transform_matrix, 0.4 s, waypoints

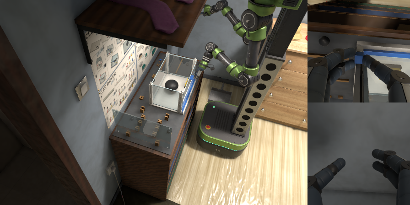R 534 -380 1128, 99 -11 -3, 5 13 99, 46, tips 0 -32 145, 12 31 147, -12 31 146. L 340 142 878, 24 -1 -97, 1 100 -1, 10, tips 0 14 145, 12 -14 146, -12 -12 146. Base. Camera 175 1486 2105, 24 -60 -76, -93 -36 0
right matrix: 0.109 0.048 0.993 0.534 0.985 0.128 -0.114 -0.380 -0.133 0.991 -0.034 1.128; gripper: 0.046; thumb: 0.000 -0.032 0.145; index: 0.012 0.031 0.147; middle: -0.012 0.031 0.146
left matrix: -0.970 0.009 0.241 0.340 0.006 1.000 -0.012 0.142 -0.241 -0.011 -0.970 0.878; gripper: 0.010; thumb: 0.000 0.014 0.145; index: 0.012 -0.014 0.146; middle: -0.012 -0.012 0.146
base: 0.000 0.000 0.000

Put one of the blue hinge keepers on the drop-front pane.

right matrix: 0.109 0.049 0.993 0.534 0.985 0.128 -0.115 -0.381 -0.132 0.991 -0.034 1.127; gripper: 0.045
left matrix: -0.971 0.004 0.240 0.344 0.003 1.000 -0.002 0.144 -0.240 -0.001 -0.971 0.874; gripper: 0.000; thumb: 0.000 0.008 0.143; index: 0.012 -0.009 0.145; middle: -0.012 -0.007 0.145
